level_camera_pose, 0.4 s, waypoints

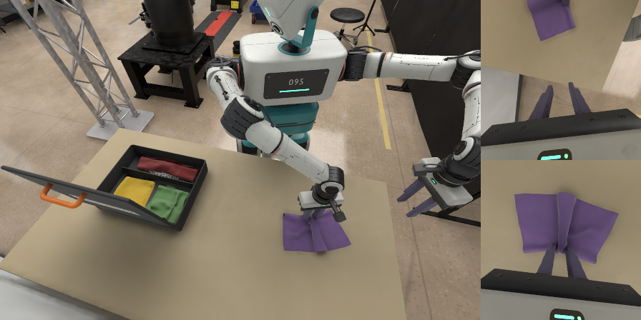R 242 766 317, 0 100 0, -99 0 -10, 25. L 507 628 293, 0 100 0, -11 0 99, 40. Base. Camera 780, -2 79 61, 100 2 0
R560692329500600500401500490025 L627657323500600500489500599040 B500500500

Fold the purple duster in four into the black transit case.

R561690328500600500401500490041
